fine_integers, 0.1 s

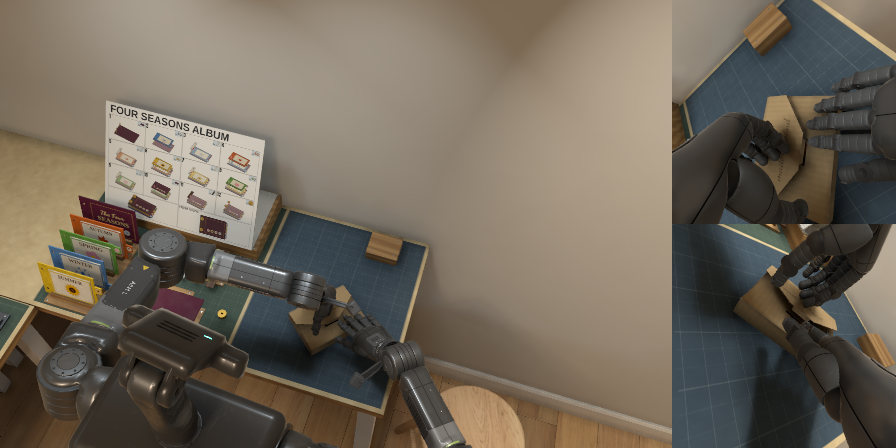R 402 -179 15, 1 1 -100, 63 78 2, 31, tips 56 104 74, 27 145 95, 4 154 102, -17 145 97, -40 122 86. L 434 -53 66, -27 0 -96, -96 -2 27, 53, tips 15 -12 125, 21 -80 125, 4 -80 125, -12 -82 122, -28 -83 109. Camera -206 -307 1473, 54 19 -82, 35 -94 2
40196,-17886,1503,10397,29528,215,3056,5569,10388,7450,2708,14531,9501,449,15358,10201,-1749,14506,9713,-4006,12239,8560,43393,-5340,6642,20933,-20525,-2907,5271,1523,-1242,12470,2141,-7993,12540,422,-8033,12532,-1236,-8157,12164,-2763,-8325,10930

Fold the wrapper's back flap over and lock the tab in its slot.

40100,-17960,1272,10417,29596,-9,2851,5576,10420,7456,2701,14559,9494,449,14958,10601,-1769,14476,9726,-4014,12242,8554,43327,-5390,6143,20937,-20508,-2882,5287,1541,-1186,12510,2041,-7920,12539,417,-8089,12533,-1242,-8151,12162,-2759,-8314,10933
